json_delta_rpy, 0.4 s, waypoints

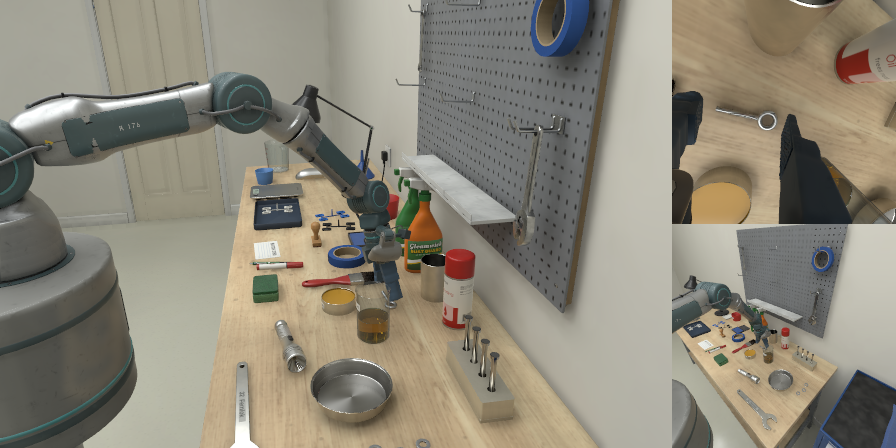R 687 -332 42, 5 -27 -96, -63 -76 18, 87. Camera -217 -880 644, 73 58 -37, 61 -79 -3

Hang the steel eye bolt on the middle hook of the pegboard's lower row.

{"arm": {"position": {"x": 0.0, "y": -0.4, "z": -30.5}}}
